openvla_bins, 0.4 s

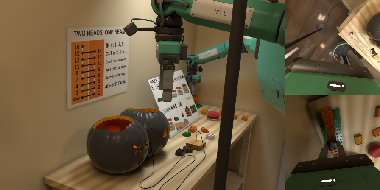R 304 -14 2170, -5 97 23, 82 17 -54, 30. L 55 -11 823, -5 97 24, -1 -24 97, 110. Base. Camera 1345, 5 -97 -24

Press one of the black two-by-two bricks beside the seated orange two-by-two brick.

126 137 129 128 128 128 48 128 128 128 128 128 128 255 128 128 128
